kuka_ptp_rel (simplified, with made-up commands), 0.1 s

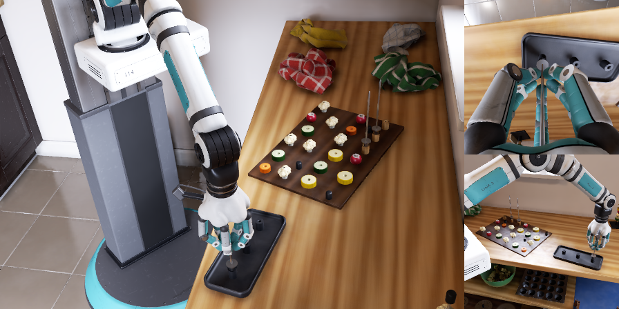R joints 13 56 73 0 52 -82, 697 -144 934, -2 0 -100, 35 94 -1, 16, tips 0 -16 146, 16 -5 147, 9 13 147, -9 13 147, -15 -5 147. Torso joints 780. Base. Camera 1431 -606 1797, -67 45 -59, 61 79 -8

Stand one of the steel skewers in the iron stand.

PTP_REL {A1 -0.06, A2 -0.67, A3 0.29, A4 0.00, A5 0.37, A6 0.06}
GRIP(16.1)
